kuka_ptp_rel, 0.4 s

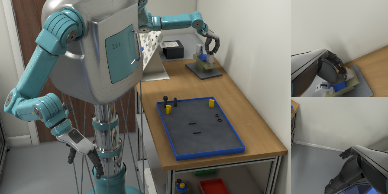R joints -22 29 46 124 53 -83 -15, 286 -482 1093, 0 0 -100, 100 0 0, 96, tips 15 -12 123, 21 106 124, 4 106 125. L joints -25 38 44 90 27 -62 32, 234 695 1009, 0 -1 -100, -49 -87 0, 26, tips 15 -27 124, 24 -68 126, 7 -67 125. Torso joints 514. Base. Camera 910 -1150 1888, -44 73 -52, 86 51 -1

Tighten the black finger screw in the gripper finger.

R: PTP_REL {A1 -0.05, A2 -0.04, A3 0.06, A4 0.06, A5 0.03, A6 0.00, A7 -0.01}
L: PTP_REL {A1 22.72, A2 -3.50, A3 -6.60, A4 -8.60, A5 -30.00, A6 -27.85, A7 37.09}
L: GRIP(25.8)
